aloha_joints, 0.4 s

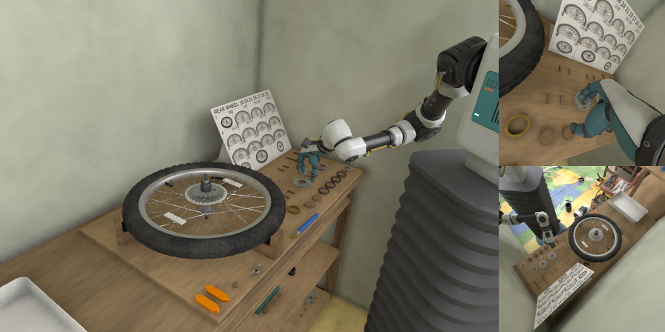R joints -27 40 119 -3 -88 93, 270 -464 891, -1 -1 -100, 29 -96 1, 52, tips 15 13 125, 24 80 126, 6 80 125, -10 40 66, -22 39 59. Torso joints 444. Base. Camera 686 601 1477, -17 -88 -45, -99 17 4
[-0.478, 0.692, 2.069, -0.057, -1.530, 1.628, 0.54, 0.015, 0.013, 0.125, 0.024, 0.080, 0.126, 0.006, 0.080, 0.125, -0.010, 0.040, 0.066, -0.022, 0.039, 0.059, 0.444, 0.000, 0.000, 0.000]

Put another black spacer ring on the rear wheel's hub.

[-0.778, 0.811, 2.040, -0.082, -1.309, 1.903, 0.53, 0.015, 0.014, 0.124, 0.023, 0.079, 0.126, 0.006, 0.080, 0.125, -0.010, 0.040, 0.066, -0.022, 0.039, 0.060, 0.444, 0.000, 0.000, 0.000]
